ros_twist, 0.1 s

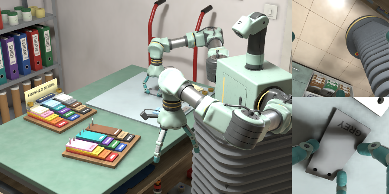R 143 -648 866, 5 3 -100, 84 54 6, 63, tips 0 -45 147, 31 20 146, -31 20 146. L 427 150 1050, 0 0 -100, 0 -100 0, 142, tips 0 82 147, 71 -41 147, -71 -41 147. Base. Camera 976 1303 1840, -33 -84 -43, -93 38 -1

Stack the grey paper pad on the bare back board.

right_twist: {linear: {x: 0.001, y: -0.002, z: 0.121}, angular: {x: 0.00, y: 0.00, z: 0.00}}
right_gripper: {position: 0.048}
right_thumb: {thumb_x: 0.000, thumb_y: 0.000, thumb_z: 0.000}
right_index: {index_x: 0.000, index_y: 0.000, index_z: 0.000}
right_middle: {middle_x: -0.010, middle_y: 0.000, middle_z: 0.010}
left_twist: {linear: {x: 0.002, y: -0.005, z: 0.000}, angular: {x: 0.00, y: 0.00, z: 0.00}}
left_gripper: {position: 0.142}
left_thumb: {thumb_x: 0.000, thumb_y: 0.000, thumb_z: 0.000}
left_index: {index_x: 0.000, index_y: 0.000, index_z: 0.000}
left_middle: {middle_x: 0.000, middle_y: 0.000, middle_z: 0.000}
cmd_vel: {linear: {x: 0.000, y: 0.000}, angular: {z: 0.00}}
